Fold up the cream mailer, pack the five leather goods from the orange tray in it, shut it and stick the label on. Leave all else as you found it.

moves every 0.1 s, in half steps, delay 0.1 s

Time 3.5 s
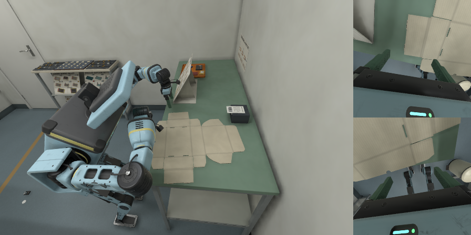C540 R450674403500600499492499400110e454630326 L479671497516599496493497400110e414634548

L556502491493500475500
L560500490494502471500
L562500490494502471500
L566496489494504469500
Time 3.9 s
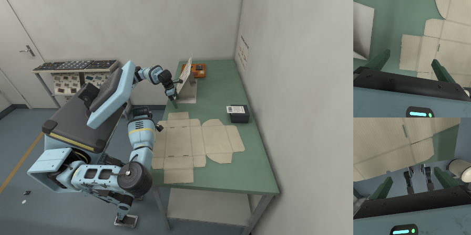C540 R450674403500600499492499400110e454630326 L492671494534594491491494401110e415635548

L568492489495506465500
L570486489495508461500
L568482487495510461500
L567480485495510459500
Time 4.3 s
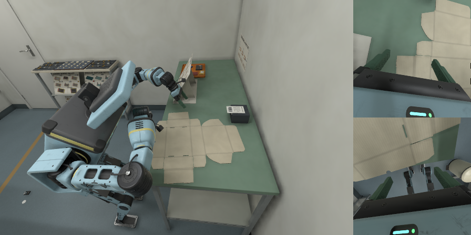C540 R450674402500600499492499400110e454630326 L507669492556581485484493401110e416636548

L565474482498512457500
L561470478498516457500
L556468475498520455500
L548464472500522454500
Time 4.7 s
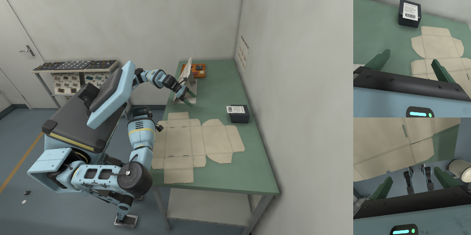C540 R450674402500600499492499400110e454630326 L519664488574563478474497403110e417638547

L543456467507526450500
L540440459520534442500
L535420448539542431500
L526404437557548419500
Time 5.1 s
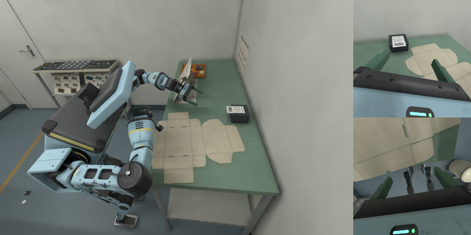C540 R450674403500600499492499400110e454630326 L530652479587530462455523414110e419640547

L513402429566546412500
L498410423571544408500
L482424419573542407500
L469440417573540405500
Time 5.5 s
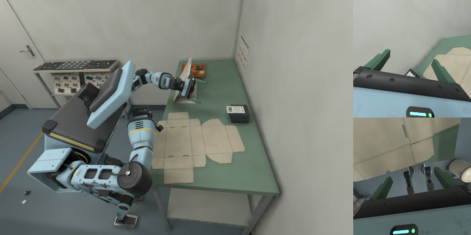C540 R450674402500600499492499400110e454630326 L532634465581501441464579451110e425638544

L458462418571540406500
L452480421571542406500
L447498428569540406500e529494480
L446516436565540406500e529492480
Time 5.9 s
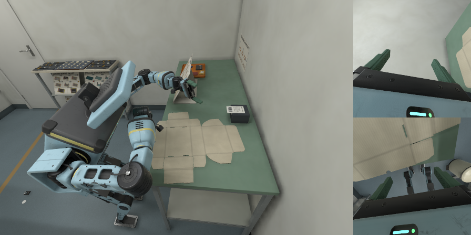C540 R450674402500600499492499400110e454630326 L522625445550492414534593511110e432637539

Re498500500 L449530447563542407500e527494479
L455542460560542411500
L463548473558542415500
L468558484557542419500
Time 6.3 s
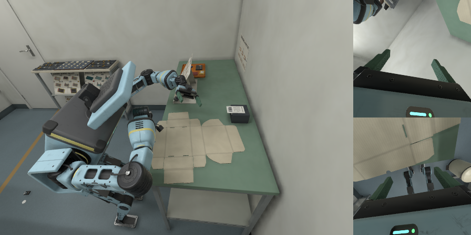C540 R450674402500600499492499400110e454630326 L511632435521511403589538523110e438636535

L474564495555544422500
L481564508552546428500
L488566517551548434500
L495564526550548440500
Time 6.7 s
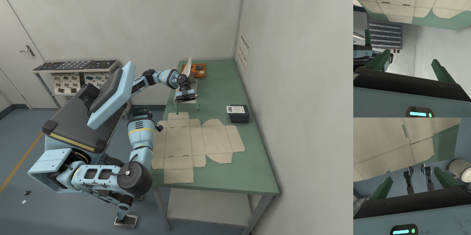C540 R450674402500600499492499400110e454630326 L506646435504543410597478493110e442635531

L502560533549548448500e523496479
L505554539549548452500e521498479
L508548543546546458500e518496482
L512540548543544465500e516494482
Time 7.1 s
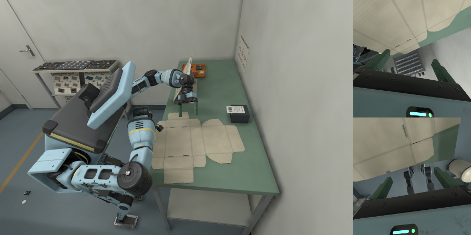C540 R450674402500600499492499400110e454630326 L506658441498570428576454453110e446634526

L514534550540542471500e516494482
L514530548540538475500e514498486
L514522548537536479500e512496485
L514516548534534484500e512496485
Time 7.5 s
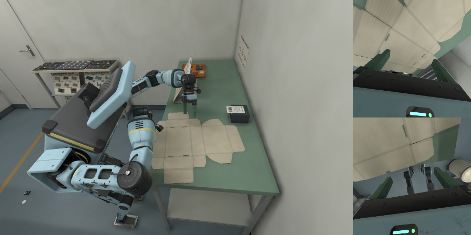C540 R450674403500600499492499400110e454630326 L509666453498590457541462417110e449633522

L512510546534530488500e512498485
L511506542532526490500e512496485
L509504538527524493500e512498487
L509502536523522495500e510498489
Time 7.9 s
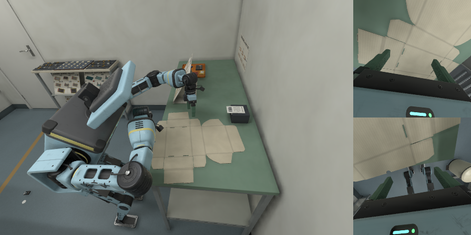C540 R450674402500600499491499400110e454630326 L512668463499598480518481403110e452632519

L508502529521518497500e507498491
L505498525518514498500e505498493
L503498521514512500500e505498493
L504498517510508499500e505498495
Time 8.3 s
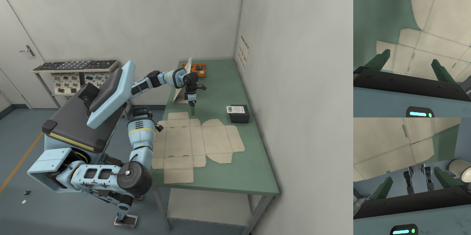C540 R450674402500600499492499400110e454630326 L513668469500600495504495400110e453632517

L503498510508506499500e503500496
L501498506
L500498502502502500500
hold
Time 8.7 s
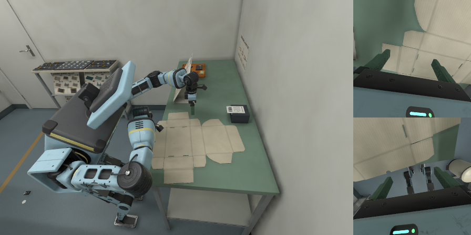C540 R450674402500600499492499400110e454630326 L514668471500600500500500400110e454632516

hold
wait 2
R502500502502500500500
R505500507504498499500
R509502511506498499500
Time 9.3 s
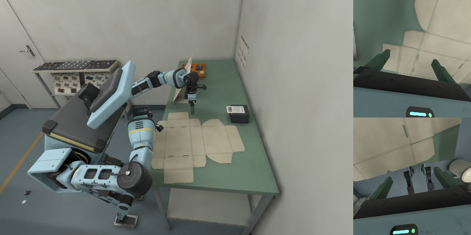C540 R450674403500600500492500400110e454630326 L514668471500600500500500400110e454632516

R510502515508498499500
R514500520512496498500e499500494
R515500522514494498500e497494490
R519500525517494496500e499502494
